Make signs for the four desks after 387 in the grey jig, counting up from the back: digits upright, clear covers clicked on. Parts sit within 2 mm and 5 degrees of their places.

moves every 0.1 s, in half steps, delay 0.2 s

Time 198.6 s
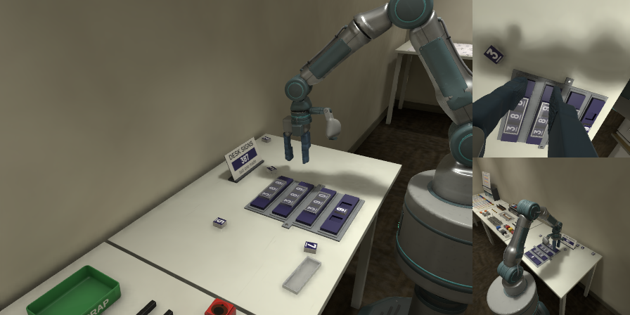C527 R554651551512599495586488451042e612528523

R457498630505498505500
R452502629505498505500
R442508621505498505500
R430518613505496505500
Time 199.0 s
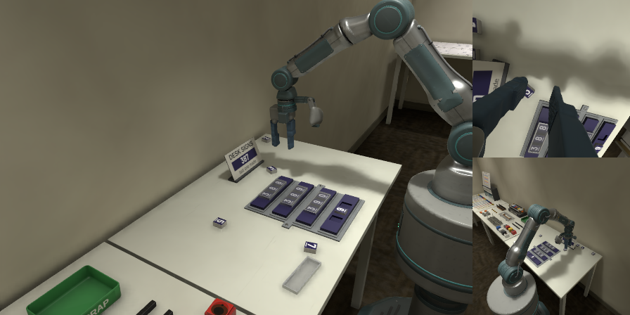C527 R545650578509600498587491452042e606538536

R417530600505494503500
R414542584504492501500
R426548563504492501500
R444548545
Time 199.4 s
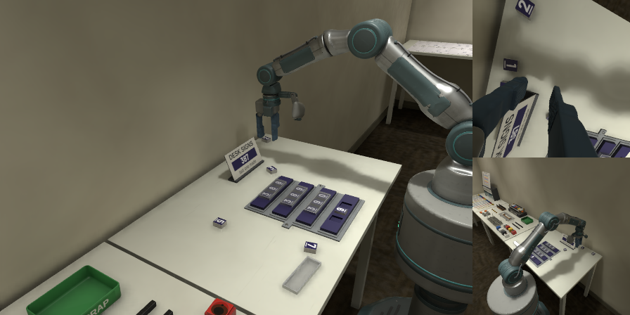C527 R530654600508600500589493454042e595559548

R467540526502496502500
R482534510
R492520502
R496512499
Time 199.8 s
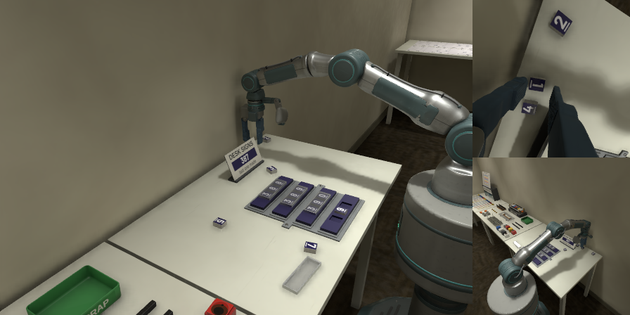C527 R520664609508600501590493457042e588576553

hold
hold
hold
hold
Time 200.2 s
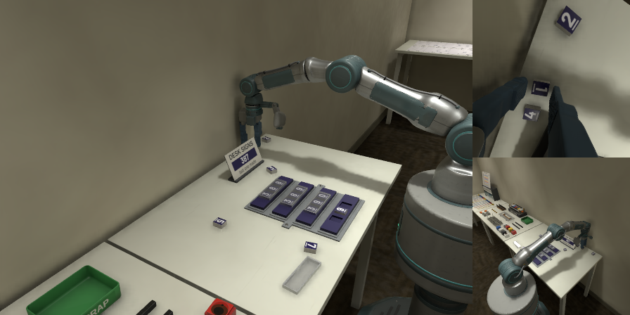C527 R519666609508600502590494457042e588578553

hold
R503498497
hold
hold
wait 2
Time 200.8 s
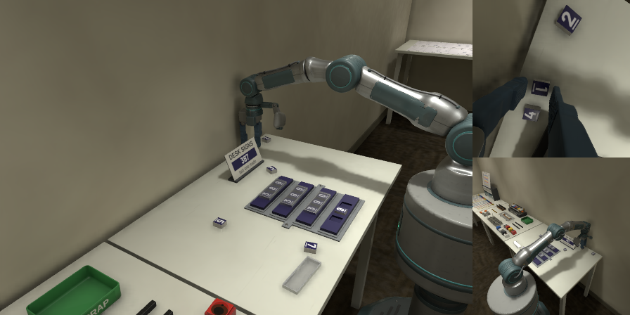C527 R519666609508600502590494457042e588577553

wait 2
R502508498
R502518498
R502522498500500498500
R502516498
R502508498
R502502500
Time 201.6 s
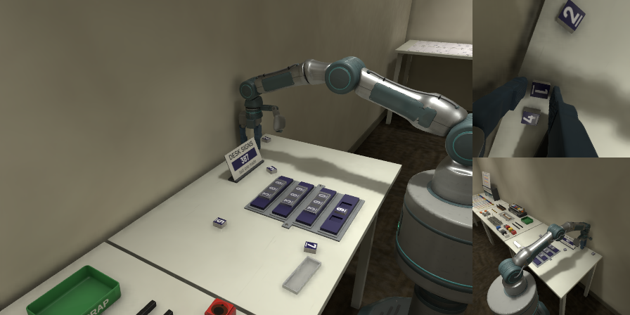C527 R519670609509600502590493457042e587580553

R504500499
hold
hold
R502496498
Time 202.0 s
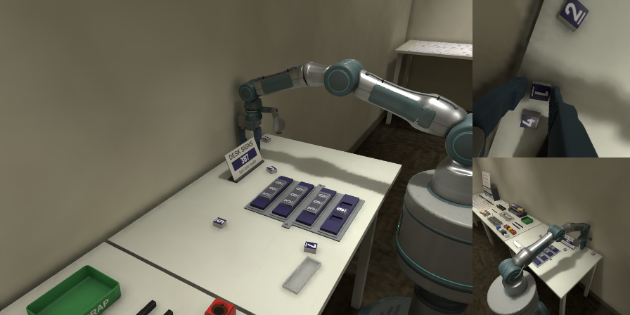C527 R519672609509600502590493457042e587581553

R502496498500500500481
hold
hold
R502498500
hold
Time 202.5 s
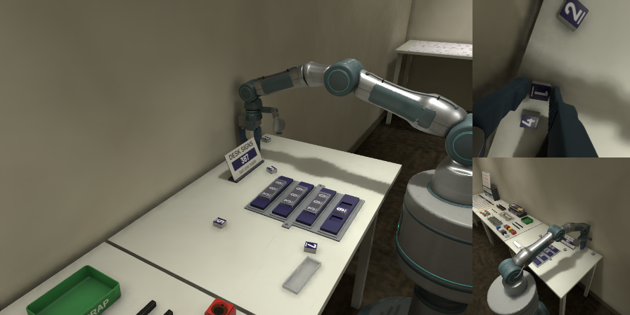C527 R519671609509600502590493457031e587581553

hold
R502498498500500500490
hold
hold
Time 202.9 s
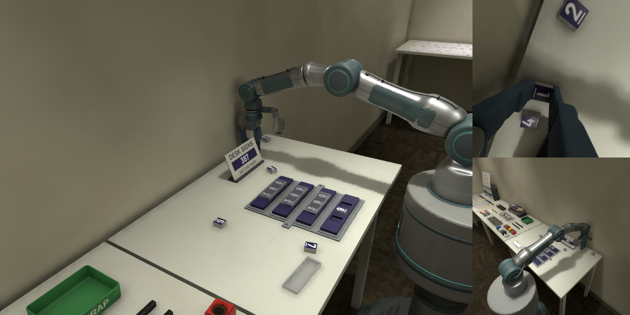C527 R519671609509600502590493457030e587581553

R502488498
R503474497500502502500
R510452492500508502500
R520436481500518502500
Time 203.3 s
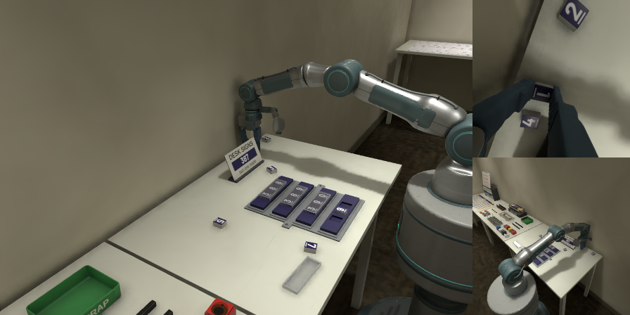C527 R518670609509600501590493457030e587580553

R539428455500542500500
R558434426498568498500
R568452408498584498500
R568472399496590499500
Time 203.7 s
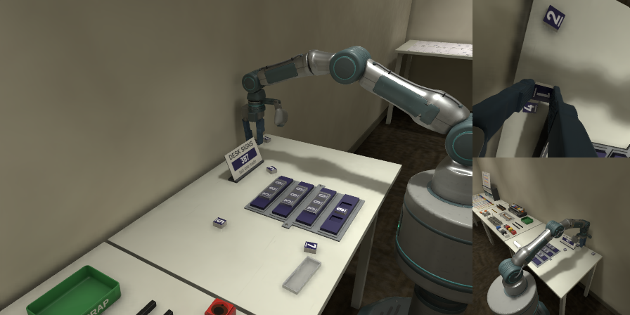C527 R524658603508600500579494439030e594560548

R563486394494592499500
R559490393494594499500
R556492392496594501500
R559494393496594501500
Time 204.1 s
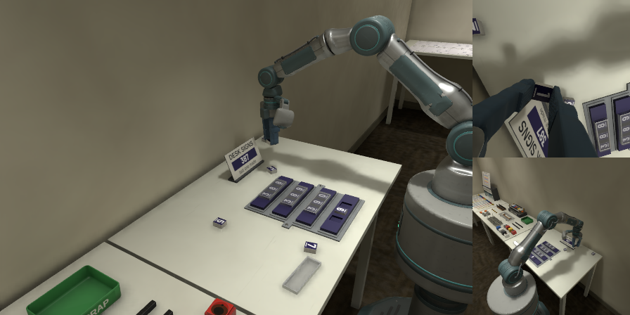C527 R537653582505600494526492404030e604541538

R559496393497594503500
R559496393497594503500
R559498395498594502500
R561500395498594502500
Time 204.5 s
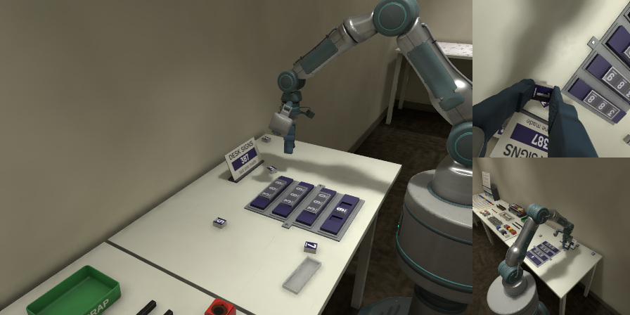C527 R549653560497600491460490409030e615527526

R562504397498594502500
R562504397500592502500
R560506401500590502500
R559508405500586502500
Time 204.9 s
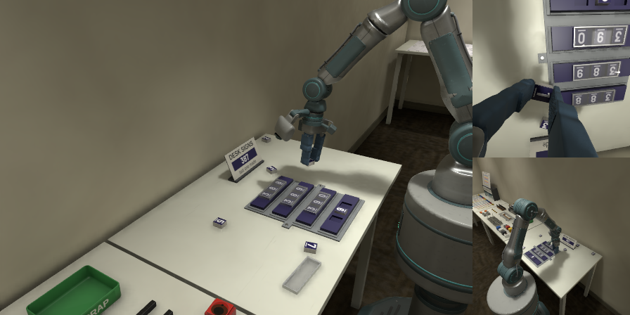C527 R561653539489599495412488454030e627518513

R553512415500580500500
R549514422500572500500
R544516427500566500500
R541524434500562500500
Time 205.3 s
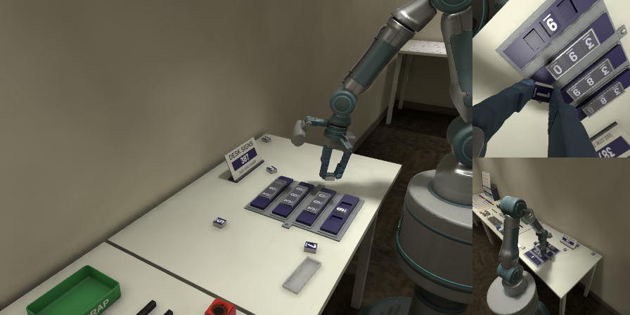C527 R572656519487599503402487511030e634514503

R535530445502552500500
R523532464500534500500
R513528483500518500500
R507520494
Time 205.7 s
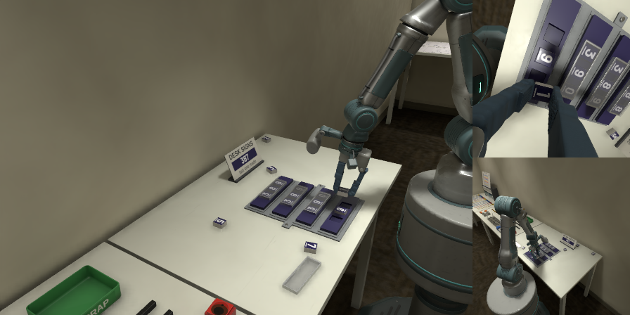C527 R580661507489599509413486548030e631514498

R504510499
hold
hold
R502498500
